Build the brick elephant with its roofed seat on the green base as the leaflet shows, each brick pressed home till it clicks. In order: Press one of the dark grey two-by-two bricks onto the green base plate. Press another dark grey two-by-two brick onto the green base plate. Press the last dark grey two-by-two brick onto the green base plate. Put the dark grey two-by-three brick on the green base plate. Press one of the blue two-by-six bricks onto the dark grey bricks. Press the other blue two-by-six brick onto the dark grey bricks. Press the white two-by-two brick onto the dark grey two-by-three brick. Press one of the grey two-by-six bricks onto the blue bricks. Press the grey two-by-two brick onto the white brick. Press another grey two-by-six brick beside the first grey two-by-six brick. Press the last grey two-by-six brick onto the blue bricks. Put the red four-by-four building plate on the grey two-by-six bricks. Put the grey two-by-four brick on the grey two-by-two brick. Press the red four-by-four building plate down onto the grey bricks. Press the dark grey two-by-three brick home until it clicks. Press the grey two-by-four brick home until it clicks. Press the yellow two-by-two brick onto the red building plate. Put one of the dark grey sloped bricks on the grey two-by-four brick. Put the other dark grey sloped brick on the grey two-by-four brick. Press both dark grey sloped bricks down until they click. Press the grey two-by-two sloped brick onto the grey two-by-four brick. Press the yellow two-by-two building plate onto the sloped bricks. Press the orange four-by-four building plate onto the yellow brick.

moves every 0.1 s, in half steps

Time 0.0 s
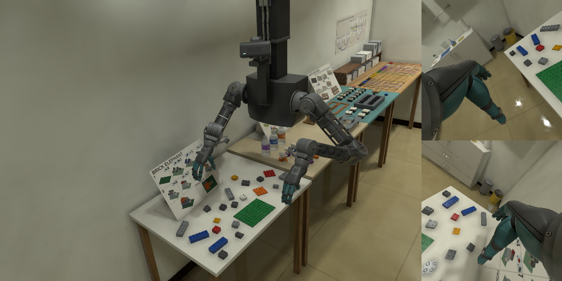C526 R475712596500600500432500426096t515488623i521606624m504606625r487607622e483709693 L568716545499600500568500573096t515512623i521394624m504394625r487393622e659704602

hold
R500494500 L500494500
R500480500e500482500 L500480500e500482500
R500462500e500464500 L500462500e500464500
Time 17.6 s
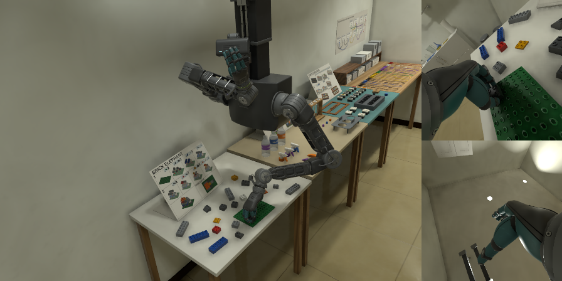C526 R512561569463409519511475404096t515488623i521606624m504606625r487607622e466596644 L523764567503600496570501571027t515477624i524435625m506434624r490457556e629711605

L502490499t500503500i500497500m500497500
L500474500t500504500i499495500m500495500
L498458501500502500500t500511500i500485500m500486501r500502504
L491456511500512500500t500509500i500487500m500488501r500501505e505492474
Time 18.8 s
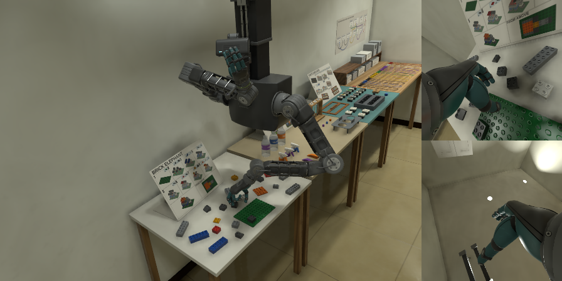C526 R512561569463409519511475404096t515488623i521606624m504606625r487607622e466596644 L509754591501600497600499500052t515487624i524420625m506420625r490460566e625707585

L463504563504562501500
L467510556505552503500
L473514543505542503500
L485512525504526501500
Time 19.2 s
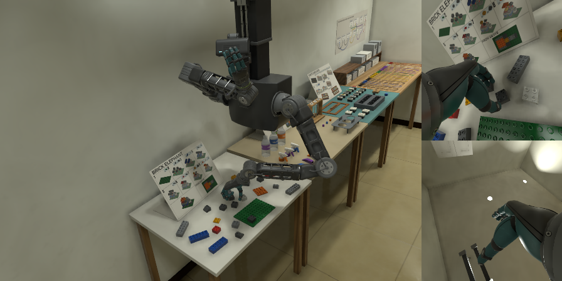C526 R512561569463409519511475404096t515488623i521606624m504606625r487607622e466596644 L503756601500600499594500466052t515487624i524420625m506420625r490460566e616708579

hold
hold
hold
hold
hold
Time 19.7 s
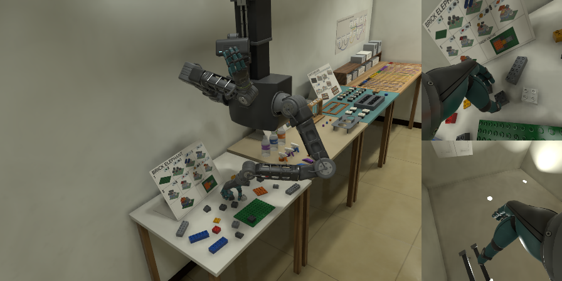C526 R512561569463409519511475404096t515488623i521606624m504606625r487607622e466596644 L503756601500600500593500464052t515487624i524420625m506420625r490460566e614708578

L508522500t500495500i500505500m500505500
L516542497
L516548499499500498500t500495500i500505500m500505500
L506534500t500496500i500505500m500505500
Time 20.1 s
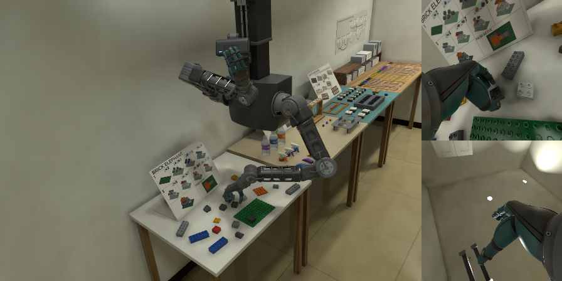C526 R512561569463409519511475404096t515488623i521606624m504606625r487607622e466596644 L505762601500600500593500464043t515482624i524425626m506425625r490460566e616708579

L500520500t500496500i500505500m500505500
Li500505500m500505500
Lt499496500i500505500m500505500
L500502500t499496500i500506500m500505500
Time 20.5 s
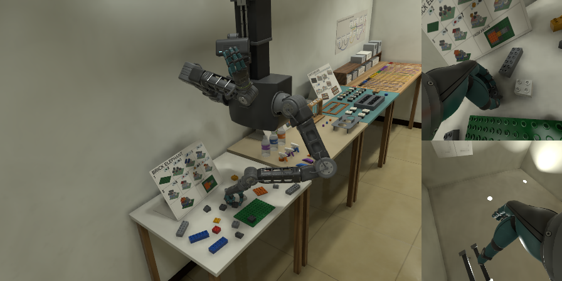C526 R512561569463409519511475404096t515488623i521606624m504606625r487607622e466596644 L505765601501600500593500464033t515479624i524431626m506431625r490460566e616708579

Lt500496500i500506500m500505500
Lt500501500i500503500m500505500
Lt501494499i500503499m500502499
L501496498t501486497i499505498m500504498r500500497
L501484498500502500500t502479495i499508498m500506497
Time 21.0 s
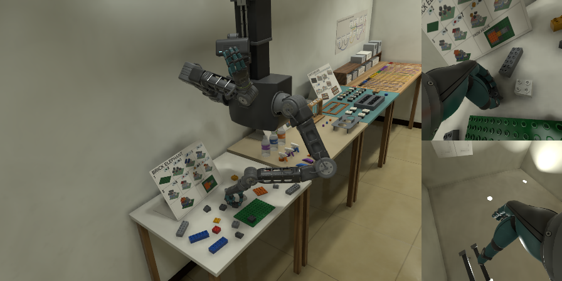C526 R512561569463409519511475404096t515488623i521606624m504606625r487607622e466596644 L505765601501600500593499464028t515477624i524434625m506434625r490460565e616708579

L502468491500506500500i499508498m499507497r500500497
L507464469500516500500i499510497m499509496r500500497
L514468443500526500500
L519478425500532500500m500509497r500500497
